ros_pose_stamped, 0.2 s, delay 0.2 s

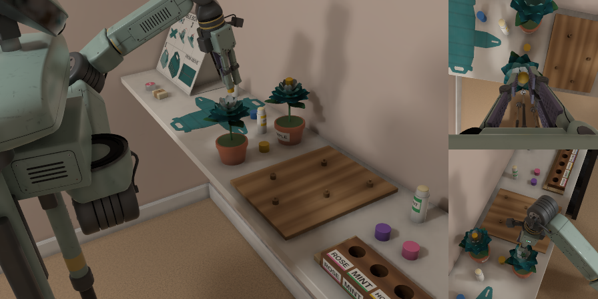R 571 331 251, 22 8 -97, 36 -93 0, 20. Camera 316 -689 633, 19 85 -49, 96 -26 -9
pose: {position: {x: 0.5707, y: 0.3314, z: 0.2510}, orientation: {x: -0.977, y: -0.180, z: -0.114, w: 0.020}}
gripper: {position: 0.0201}

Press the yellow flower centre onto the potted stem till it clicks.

pose: {position: {x: 0.5623, y: 0.3366, z: 0.2341}, orientation: {x: -0.977, y: -0.180, z: -0.111, w: 0.020}}
gripper: {position: 0.0104}
